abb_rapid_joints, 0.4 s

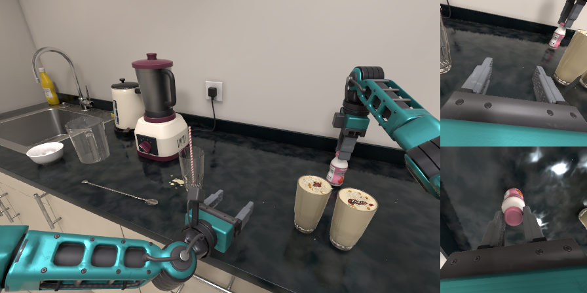R joints 74 48 -34 37 -133 106 105, 521 -564 1027, 0 0 -100, -80 61 0, 33. L joints 81 2 -118 90 -30 -43 -57, 485 -200 979, 61 -78 -14, -79 -62 0, 71. Torso joints 241. Camera 126 -32 1343, 83 -31 -47, -35 -94 0
T_ROB_R: MoveAbsJ [74.5,47.6,-33.8,37.3,-133.4,105.8,105.3], vmax, fine, tool0;
T_ROB_R: g_MoveTo 32.7;
T_ROB_L: MoveAbsJ [80.6,2.4,-118.0,89.8,-30.5,-43.0,-56.7], vmax, fine, tool0;
T_ROB_L: g_MoveTo 71.0;
Set_torso [241.3];

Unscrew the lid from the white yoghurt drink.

T_ROB_R: MoveAbsJ [70.1,48.2,-36.3,54.0,-125.4,110.9,119.9], vmax, fine, tool0;
T_ROB_R: g_MoveTo 29.1;
T_ROB_L: MoveAbsJ [80.8,2.5,-118.0,89.9,-30.3,-43.0,-56.8], vmax, fine, tool0;
Set_torso [240.1];
